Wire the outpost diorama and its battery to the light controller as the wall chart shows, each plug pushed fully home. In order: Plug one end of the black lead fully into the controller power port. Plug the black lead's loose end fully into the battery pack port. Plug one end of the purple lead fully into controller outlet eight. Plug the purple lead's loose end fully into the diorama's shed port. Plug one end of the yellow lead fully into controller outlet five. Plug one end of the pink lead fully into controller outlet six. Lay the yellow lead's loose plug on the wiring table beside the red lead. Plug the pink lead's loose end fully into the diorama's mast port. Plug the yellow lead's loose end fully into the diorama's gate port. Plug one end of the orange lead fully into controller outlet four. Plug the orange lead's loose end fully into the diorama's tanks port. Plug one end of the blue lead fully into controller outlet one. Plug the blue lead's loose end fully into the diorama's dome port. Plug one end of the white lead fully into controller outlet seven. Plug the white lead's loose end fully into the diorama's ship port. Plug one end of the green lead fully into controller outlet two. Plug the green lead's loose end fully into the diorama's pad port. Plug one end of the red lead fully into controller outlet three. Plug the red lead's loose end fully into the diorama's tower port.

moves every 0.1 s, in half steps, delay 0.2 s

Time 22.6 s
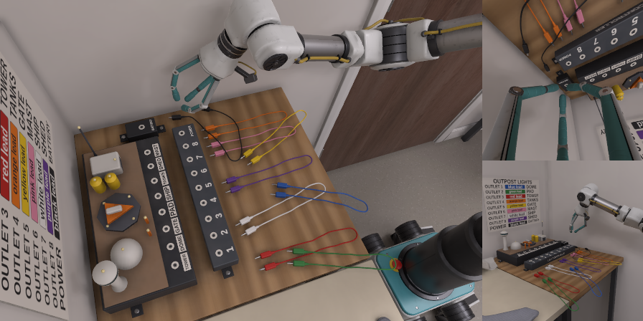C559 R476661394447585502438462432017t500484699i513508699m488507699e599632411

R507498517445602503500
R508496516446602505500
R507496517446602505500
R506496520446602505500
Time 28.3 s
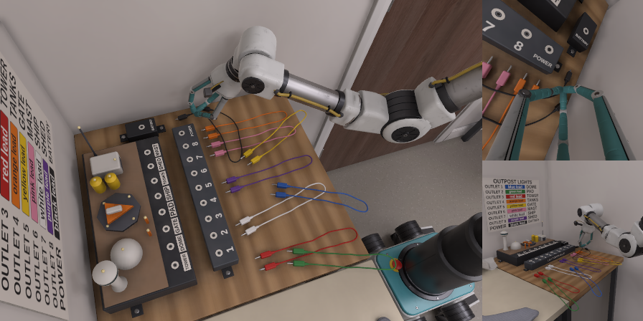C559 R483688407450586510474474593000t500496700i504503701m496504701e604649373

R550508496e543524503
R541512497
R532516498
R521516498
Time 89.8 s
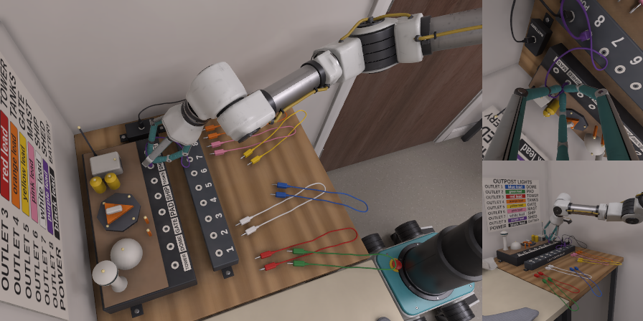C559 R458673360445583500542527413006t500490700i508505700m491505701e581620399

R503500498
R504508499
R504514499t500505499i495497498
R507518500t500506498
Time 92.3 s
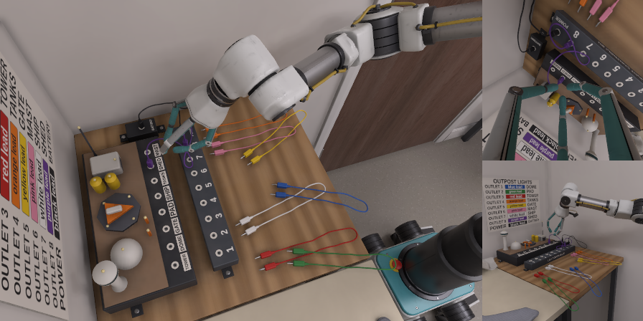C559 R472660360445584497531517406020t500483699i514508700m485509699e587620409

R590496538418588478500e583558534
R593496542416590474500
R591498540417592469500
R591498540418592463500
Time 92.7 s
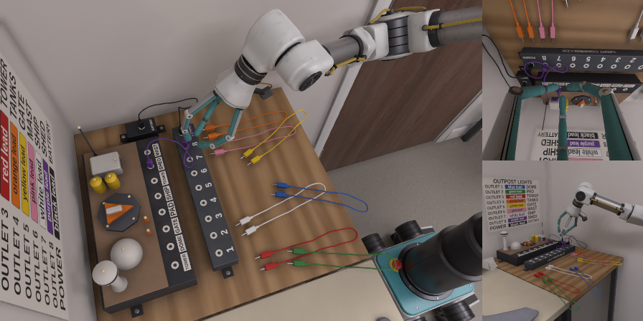C559 R485660365448584485488475404020t500483699i514508700m485509699e599628417

R590498538419590458500e578566477
R590502538421588454500e575566462
R588520538425586452500e575566450
R585540537432580452500e576562445
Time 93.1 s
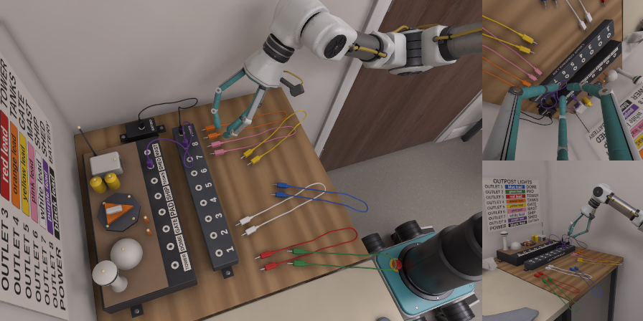C559 R502659372453582469435443450020t500483699i514508700m485509699e615640417

R570570530445566457500
R552590521459548467500
R531604511477528479500
R515602504
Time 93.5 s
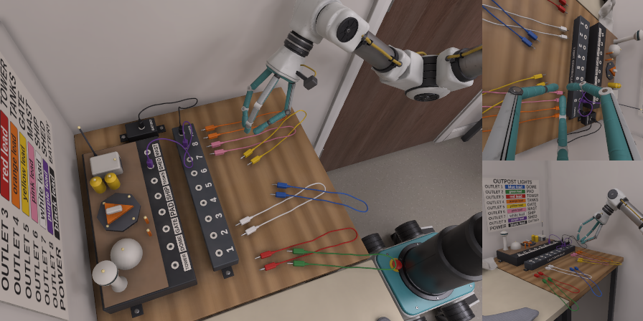C559 R518668378457578454410461518020t500483699i514508700m485509699e630652407

R504578499
R502552499
R503524498
hold
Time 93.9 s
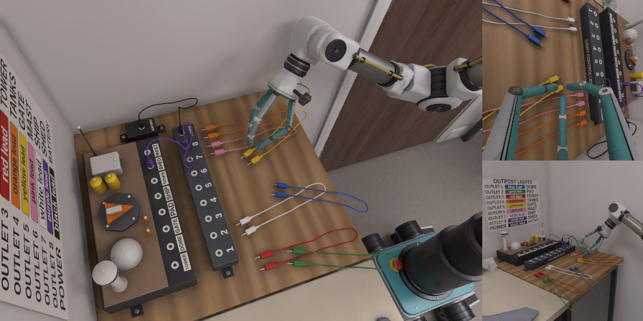C559 R521684379458577452409468528020t500483699i514508700m485509699e638656402

hold
R502498499500500500500
hold
hold
R497504499500498500500
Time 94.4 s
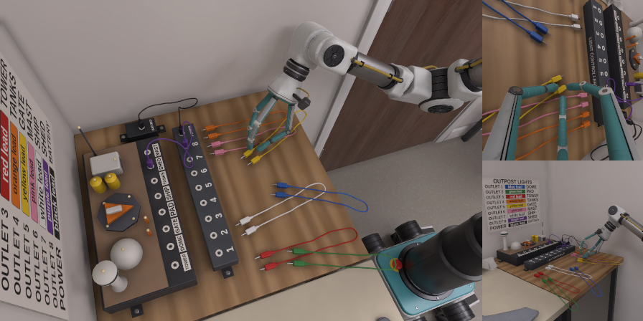C559 R521687379458577452409468528020t500483699i514508700m485509699e639657401

R493514497
R488522493500498500500
R489524491500498500500
R491516489
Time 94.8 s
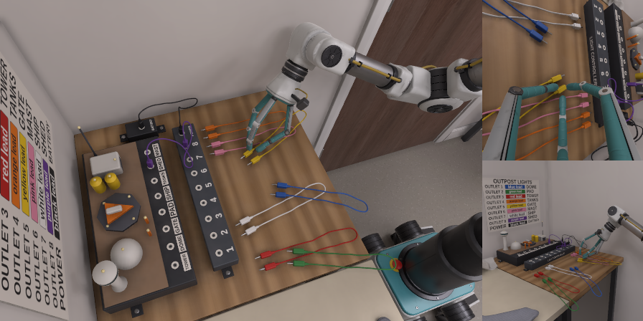C559 R520688379459577452409468527020t500483699i514508700m485509699e638657402

R494508492
hold
Rm500500501
hold
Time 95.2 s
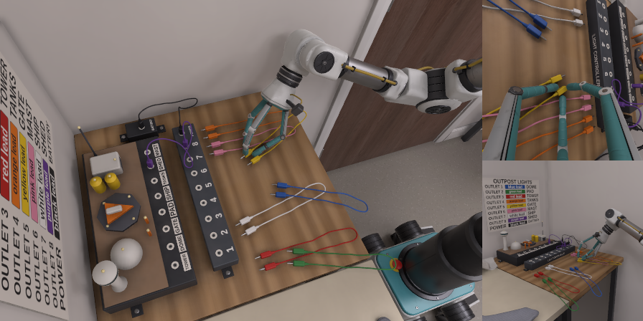C559 R518692378459577451409469526020t500483699i514508700m486509699e637657401

Rt500504501i495497500m503498501
Rt500504500m504497500
Rt500505500i495497500m504497500
Rt500506500i495497500m500499500
Rt500501500i495497500
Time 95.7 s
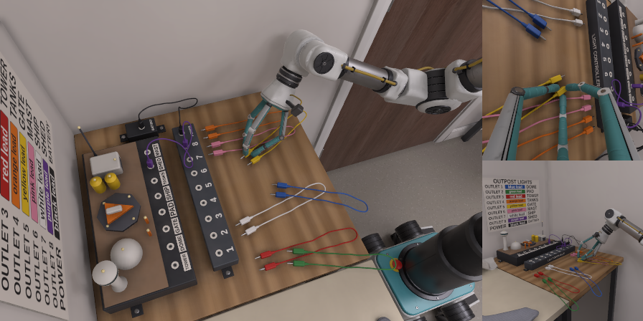C559 R518692377459577452409469526015t500486700i512507700m488508700e637657401

Rt500499500i499500500
R502500499t500506498i494496497m507495498
Rt500510497i490494496m511492496
R503496498i490494496
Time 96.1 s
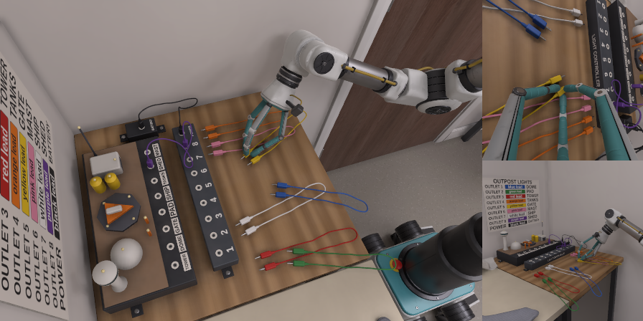C559 R518692377459577451409468526011t500488700i508504700m488508700e637657401

R503488498t500509497i489493496m511492496
R502476499i489494495m511492495
R503462501t500509497
R502454499i494497497m511491495
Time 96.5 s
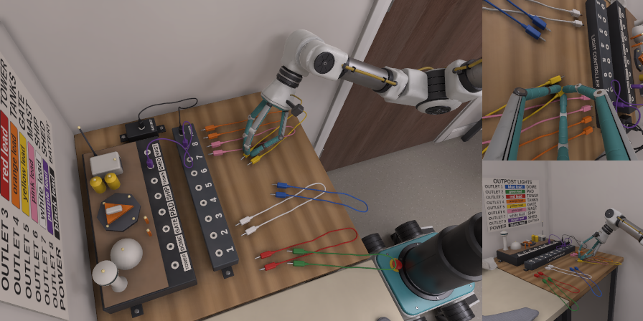C559 R518691377459577451409469526005t500490700i504502699m490508700e637657401

R502460499
R502470499
hold
hold
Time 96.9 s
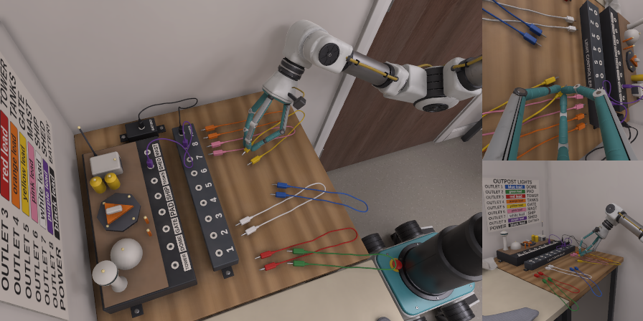C559 R518685377459577452409469527004t500490700i503501697m490508700e635656402

hold
hold
R502476499t500513495i491495496m515487493
R501454497503496501500t500515494i489494495m517486492e482492505
R493418490511488505500
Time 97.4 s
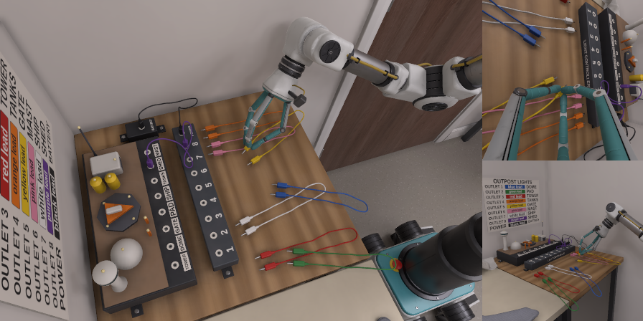C559 R518683377459577451409469526004t500490700i503501697m490508700e635656402

R488394482523474509500m517485492
R475386469540452517500
R465398458554430524500
R457432449564414527500
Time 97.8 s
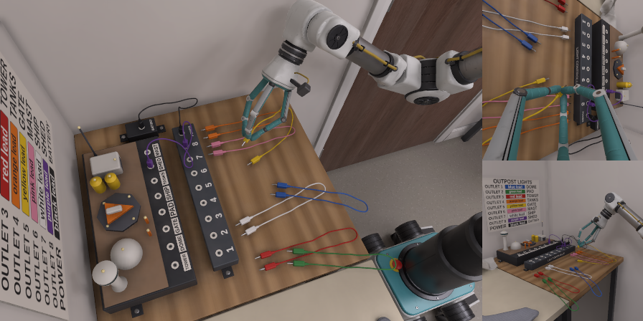C559 R516669375461580455408463514003t500491699i502501697m491508700e629653405

R453466444565406529500e405422537
R453486444564402527500e416430522
R453494444562400528500e426436511
R456494445562398531500e436442504
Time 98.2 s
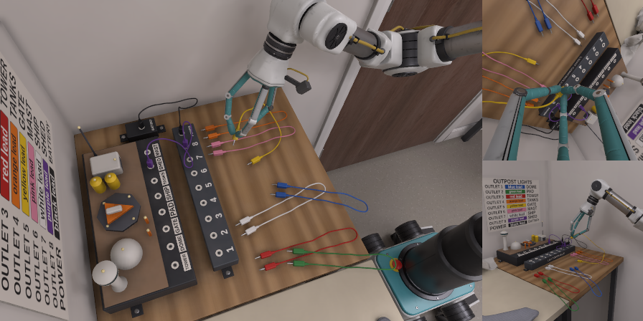C559 R509659369467589467420455459003t500491699i502501697m491508700e611639414

R458496444560396532500
R458498444559398535500i490494496m517484491
R456498445560398537500
R460498447560402537500
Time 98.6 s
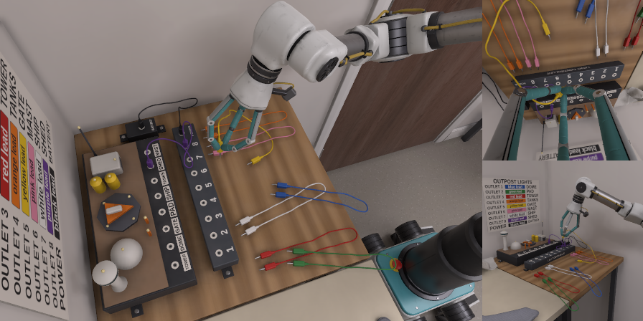C559 R500659359466592484480476405003t500491699i502501697m491508700e598628415

R465500451559410535500
R473514460548428528500
R480534470535450520500
R491562482519472511500
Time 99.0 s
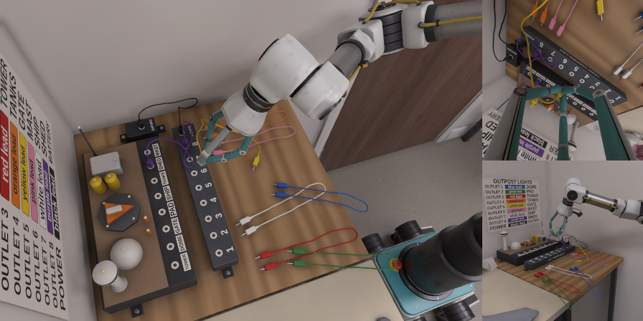C559 R492659351454589493533510406003t500491699i502501697m490508700e591621414

R496580491509486506500
R502578496
R504560499i491495497m517483491
R504532499
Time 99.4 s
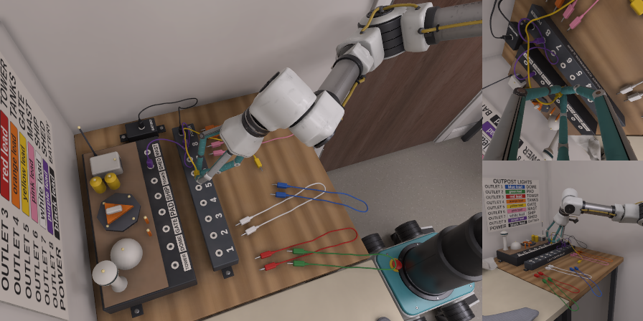C559 R488671348448585496553528420003t500491699i502501697m490508700e591623413

hold
R502500499
hold
hold
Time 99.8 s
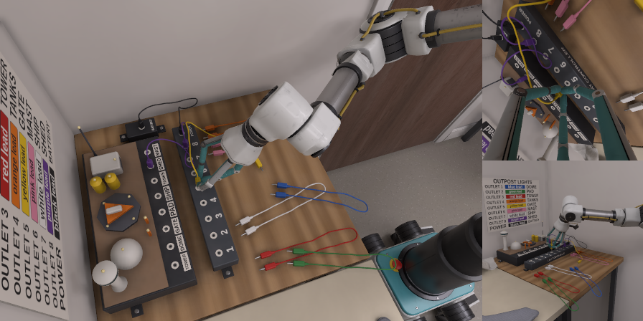C559 R489677348447585496553529420003t500491699i502501698m490507700e593625412

R503498501499500498500
R501500502496500498500
R501504502496500498500t499514495i493496497
R502506499
R503508498
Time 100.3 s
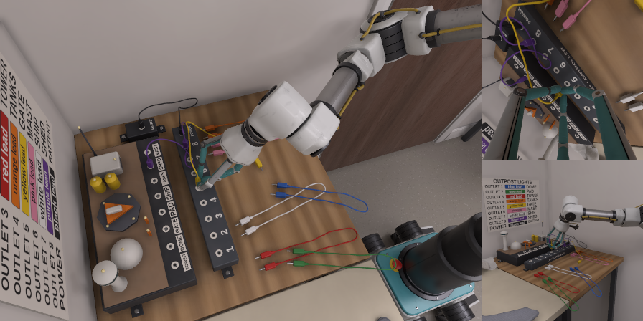C559 R489677348448585495553527420003t500491699i502501698m490507700e593625413

R503508498
R504510499
R504512499
R506512498
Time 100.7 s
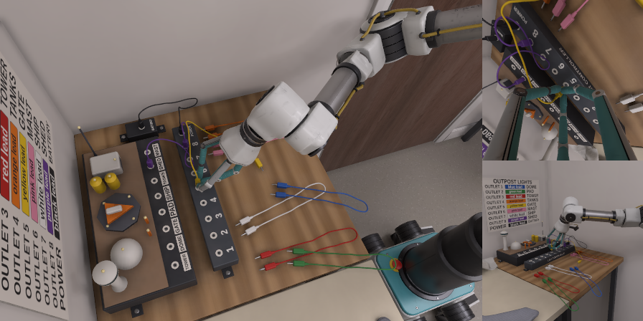C559 R489679348449586494553526420003t500491699i502501698m490507700e594626413

R506514498
hold
Rt499515495i494497498m517483491
hold
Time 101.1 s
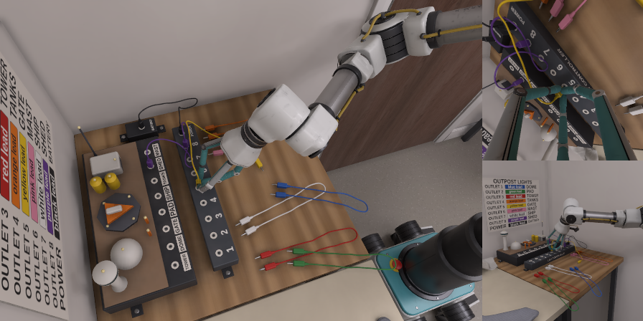C559 R489680348448585494553526419002t500491699i501500697m490507700e594626413

hold
R502500499t499507497i497498499m509491496
R502496499t500500499i500500499m501500500
Rt500499500i501501500m499501500
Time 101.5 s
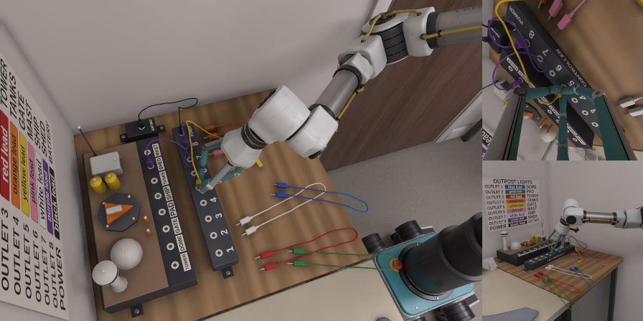C559 R489681348448585494553526419002t500491699i501500697m490507700e595626413

R502494499t500499500i502501500m499501500
R501486497t500499500i502501500m498501499
R498478497t500498500i503502501m498501500
R495472496t500496500i503502500m497501500
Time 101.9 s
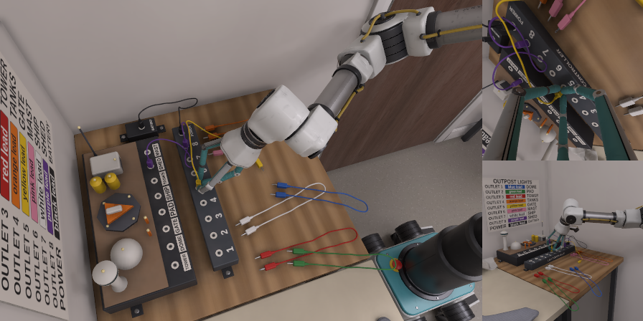C559 R489681348449586494553526420006t500489699i502501697m488508700e594626413

R496474498500498500500t500497500m498501500
R499482498t500499500m500499500
Rt500501500m501499500
Ri503502501
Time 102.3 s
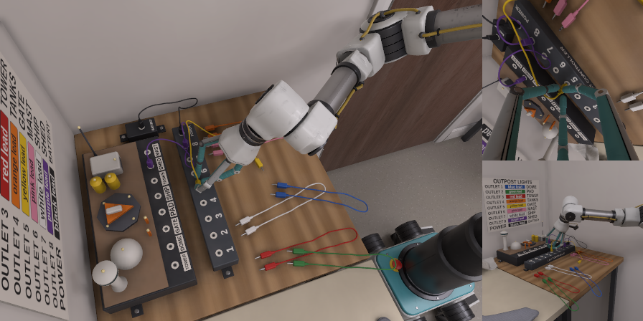C559 R488678347449586494553526420012t500485699i505503698m486509700e593625412

Rt500502500i502501502m502498500
Rt500504500i499500502m505497500
Rt500504500i498499501m505497500
Rt500504500i496498500m505497500
Rt500504500i496497500m505497500
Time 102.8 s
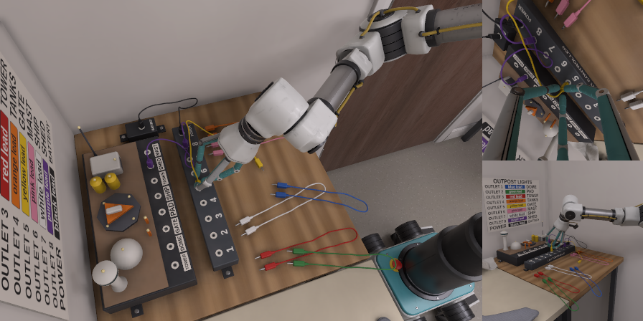C559 R488677347449586493554526420011t500487699i508504699m488507700e593625413

Rt500504500i496498500m505497500
Rt500504500m505497499
Rt500503498i495497497m506496497
Rt500508497i489494495m511493495
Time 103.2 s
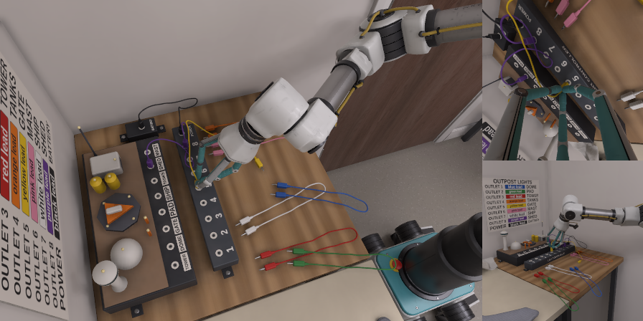C559 R488676347449586493554526420001t500492700i505502700m493504701e593625413

R502504499
R503510498
R504514499
R507518500
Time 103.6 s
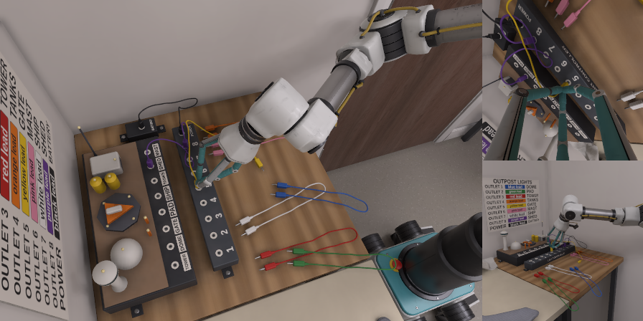C559 R488677347449585493554526420000t500494699i504502699m494503700e593625413

R508522502
R508526502
R508528502
R507530500
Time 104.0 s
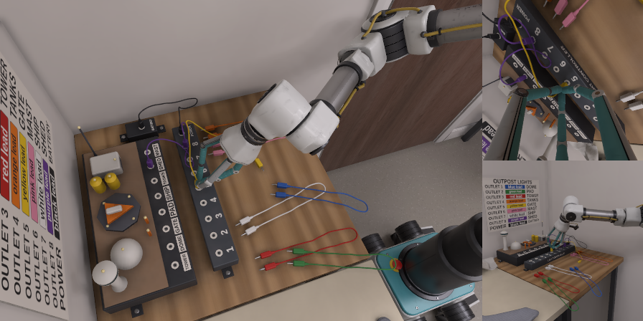C559 R488677347448585493554527420000t500493699i503502699m493502700e594625413

R507528500
hold
hold
R503508501t500506498i493496497m510497496
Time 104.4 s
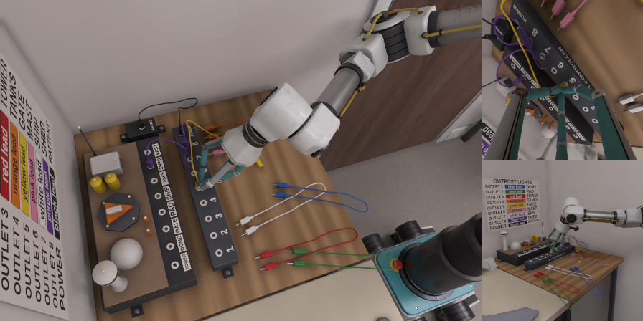C559 R489679347447585493554527420000t500493699i502502699m493502700e594626413

R503496498t500500499i501500499m504501498
R509484499t500493500i509505500m496505499
R517468501t500491501i511506500m493506500
R531442503
R541424504
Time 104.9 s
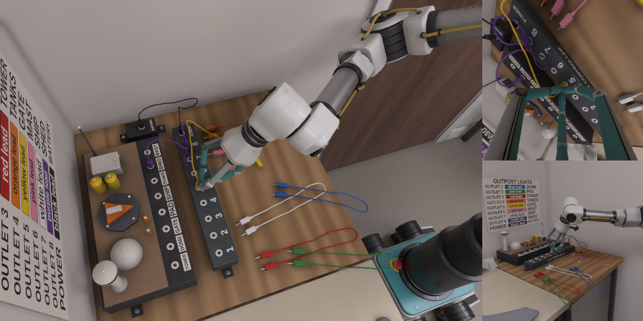C559 R489679347449586493554526420002t500491698i505503699m493503698e594626413

R544414504497504499500
R538416506497510499500e501484519
R524438508491522501500
R514464510484540501500
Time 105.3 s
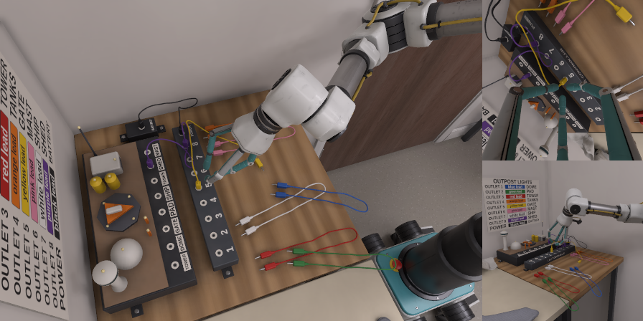C559 R495667348448585493553526419019t500484700i514508699m486508699e595622418

R508484516473562503500
R507494524464580507500
R507498529456592510500
R509498532450598512500
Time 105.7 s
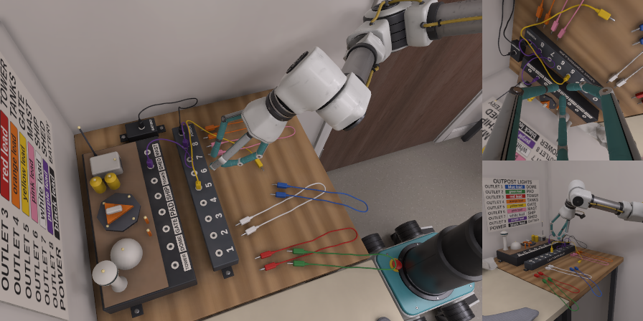C559 R498659351447584497534518408019t500484700i514508699m486508699e596624417

R509498532444600513500
R508498533441600515500e546570450
R508500533436598516500
R507500536432598514500
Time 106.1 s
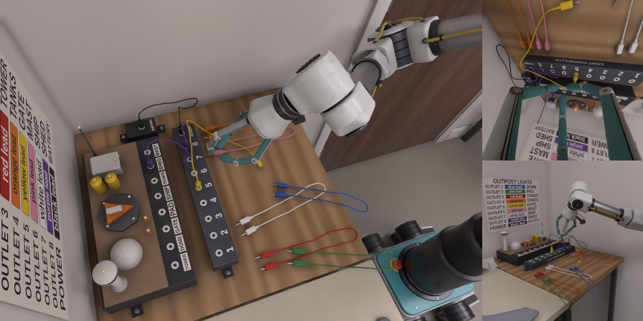C559 R499659357442581505476488404019t500484700i514508699m486508699e602634412

R507498536428596514500
R508498538424594512500
R508498538420592510500
R507498539418590507500
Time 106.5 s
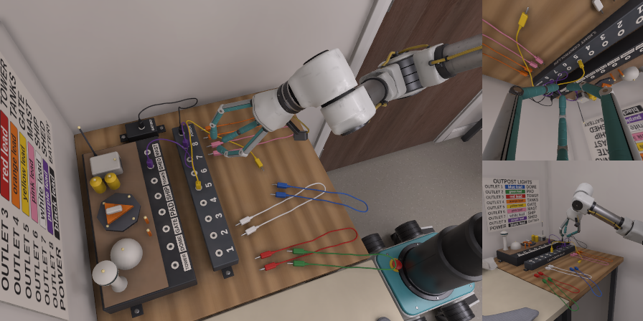C559 R499659363439579507431451448019t500484700i514508699m486508699e610646401

R507498539417588505500
R507502539417586502500
R506518534422580499500
R507538529430568496500
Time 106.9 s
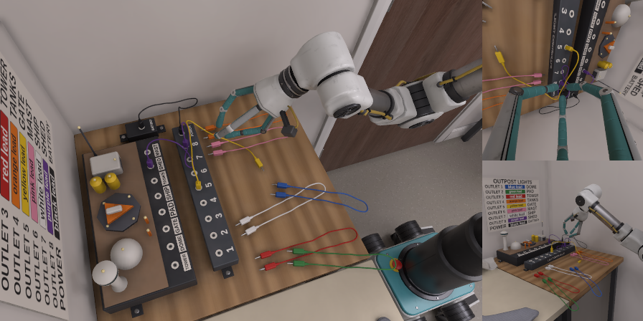C559 R500658369438578502422438512019t500484700i514508699m486508699e618655385

R506568520449550496500
R504590514467534498500
R504602507483518499500
R502598503493508500500
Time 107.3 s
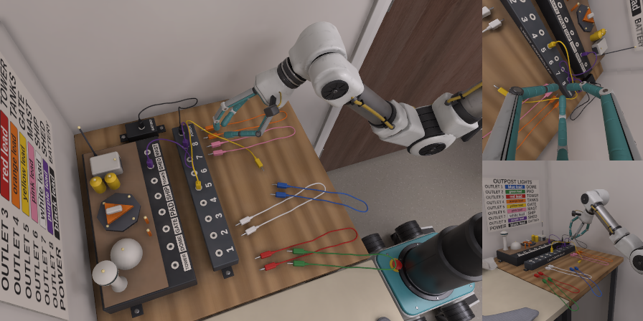C559 R501663375438578494442460571019t500484700i514508699m486508699e622658369

R503578501
R502550499
R503524498
hold
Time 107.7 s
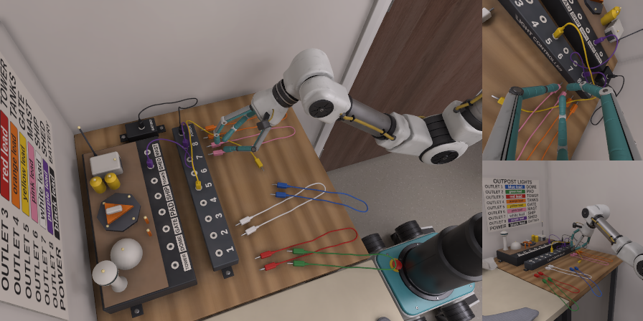C559 R501683376438578492450469581019t500484700i514508699m486508699e629661366

hold
hold
R498510504500502500500
R496522508498502501500
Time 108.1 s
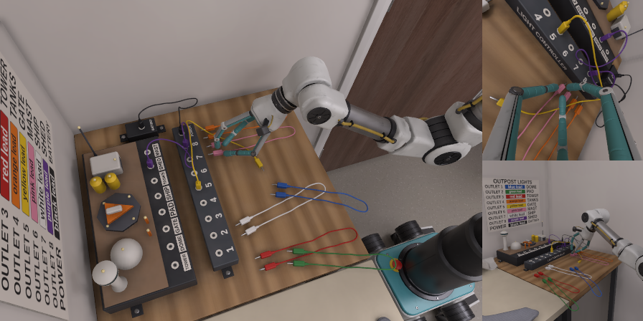C559 R501686376438578492450469581019t500484700i514508699m486508699e630661366

R490528507
R488526501
R488518496501500502500
R492508496
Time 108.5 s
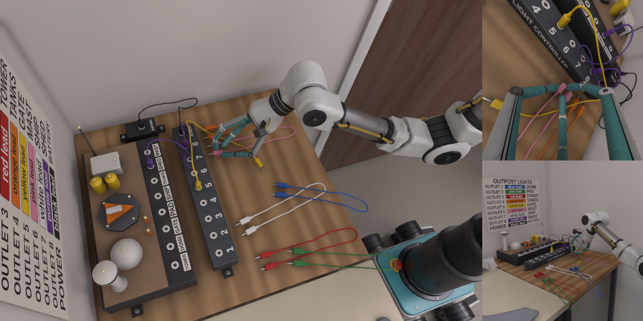C559 R500690377438578492451469581019t500484700i514508699m486508699e630661366

hold
hold
Rt500498500
Rt500504500i496498500m504498500
